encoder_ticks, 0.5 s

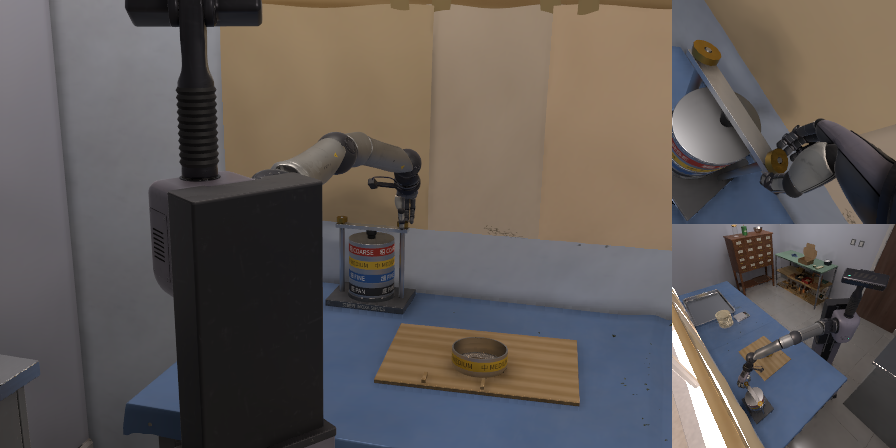R joints 115 55 -51 37 59 -43 -48, 366 -735 225, 0 1 -100, 72 -69 -1, 36, tips 12 15 105, 18 64 105, 3 63 105, -10 64 102. Torso joints 804. Base. Camera -1193 630 800, 77 -57 -27, -59 -80 0
3355,2675,1462,2468,2723,1554,1499,36,12,15,105,18,64,105,3,63,105,-10,64,102,804,0,0,2048

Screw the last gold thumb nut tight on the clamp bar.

3341,2712,1498,2411,2715,1512,1440,26,13,20,105,18,59,105,3,58,105,-10,59,102,804,0,0,2048
